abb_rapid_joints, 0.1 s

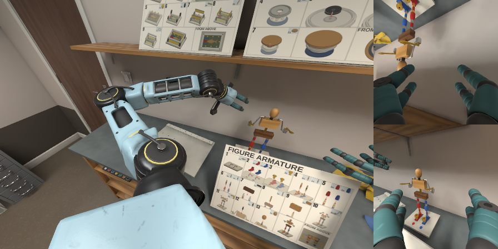R joints 68 -2 -53 42 -55 45 -167, 642 164 337, 21 98 -8, 98 -21 0, 112, tips 19 -66 131, 19 66 131, -19 66 131, -19 -66 131. L joints 82 118 -68 131 -112 51 132, 441 503 381, 80 25 -55, -31 95 -1, 75, tips 19 46 131, 19 -45 131, -19 -45 131, -19 45 131. Torso joints 799. Base. Head 72 38. Camera 79 85 651, 24 75 -62, 95 -30 0
T_ROB_R: MoveAbsJ [68.5,-1.7,-52.9,41.8,-54.8,45.4,-166.7], vmax, fine, tool0;
T_ROB_R: g_MoveTo 111.7;
T_ROB_R: Set_thumb [18.6,-66.0,131.1];
T_ROB_R: Set_index [18.6,65.9,131.1];
T_ROB_R: Set_middle [-18.6,65.8,131.2];
T_ROB_R: Set_ring [-18.6,-65.9,131.1];
T_ROB_L: MoveAbsJ [81.9,118.4,-68.3,130.6,-111.7,51.3,131.9], vmax, fine, tool0;
T_ROB_L: g_MoveTo 74.8;
T_ROB_L: Set_thumb [18.7,45.9,131.2];
T_ROB_L: Set_index [18.6,-45.1,130.9];
T_ROB_L: Set_middle [-18.6,-45.1,131.0];
T_ROB_L: Set_ring [-18.6,45.3,131.4];
Set_torso [799.0];
Set_base [0.0,0.0,0.0];
Set_head [72.4,38.3];

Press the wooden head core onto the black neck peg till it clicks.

T_ROB_R: MoveAbsJ [68.5,-1.9,-52.8,41.4,-54.8,45.5,-166.9], vmax, fine, tool0;
T_ROB_R: Set_thumb [18.6,-65.8,131.2];
T_ROB_R: Set_index [18.6,65.7,131.2];
T_ROB_R: Set_middle [-18.6,65.7,131.2];
T_ROB_R: Set_ring [-18.6,-65.7,131.2];
T_ROB_L: MoveAbsJ [82.3,122.3,-69.3,130.5,-108.0,48.6,127.2], vmax, fine, tool0;
T_ROB_L: Set_thumb [19.1,45.8,131.0];
T_ROB_L: Set_index [18.6,-45.4,130.9];
T_ROB_L: Set_middle [-18.6,-45.4,131.0];
T_ROB_L: Set_ring [-18.6,45.5,131.4];
